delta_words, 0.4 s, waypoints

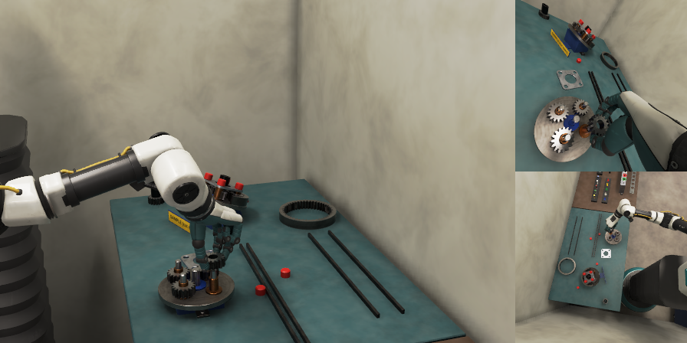R -89 542 1075, 1 100 2, 50 -2 87, 35, tips 15 22 124, 24 72 125, 6 72 125, -10 43 56, -22 42 51. Base. Camera 1491, 0 33 94, 100 1 0

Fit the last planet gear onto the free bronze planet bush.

R left 1 down 22 away 1 tipaway 0 close 15t501517496i499493498m500492497r500500500l500500500 B500500500
